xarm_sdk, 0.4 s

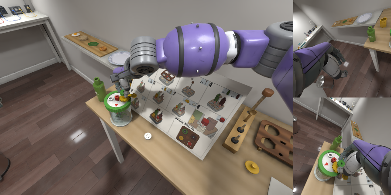R 482 -6 1070, 1 6 -100, 92 39 3, 19, tips 14 30 124, 24 64 125, 7 64 125, -10 43 56. L 392 333 1153, 0 0 -100, -100 -8 0, 28, tips 15 -25 124, 24 -68 125, 6 -68 125, -10 -41 66. Base. Head -12 46. Camera 104 -17 1418, 68 -14 -72, -21 -98 0
right.set_servo_cartesian([481.7, -6.1, 1069.7, 178.1, -3.0, 112.8])
right.set_gripper_position(168)
right.move_thumb(13.9, 29.9, 123.7)
right.move_index(23.6, 63.7, 125.2)
right.move_middle(6.5, 64.2, 125.0)
right.move_ring(-9.9, 42.7, 55.6)
left.set_servo_cartesian([392.0, 332.7, 1152.8, 180.0, 0.0, -85.1])
left.set_gripper_position(250)
left.move_thumb(15.0, -25.1, 124.1)
left.move_index(24.1, -68.4, 125.5)
left.move_middle(6.3, -68.4, 125.5)
left.move_ring(-10.0, -40.5, 66.0)
base.move(0.0, 0.0, 0.0)
head.move(-12.0, 46.0)

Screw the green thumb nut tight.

right.set_servo_cartesian([482.5, -5.5, 1065.9, 177.9, -2.8, 62.5])
right.set_gripper_position(37)
right.move_thumb(17.3, 49.5, 117.1)
right.move_index(21.9, 53.6, 122.2)
right.move_middle(5.8, 54.7, 121.9)
right.move_ring(-9.8, 41.8, 56.2)
left.set_servo_cartesian([392.0, 332.7, 1153.3, 180.1, 0.0, -85.1])
left.set_gripper_position(252)
left.move_thumb(15.0, -25.2, 124.2)
left.move_index(24.9, -68.4, 125.4)
left.move_ring(-10.0, -40.6, 66.1)
base.move(-0.1, -0.1, 0.0)
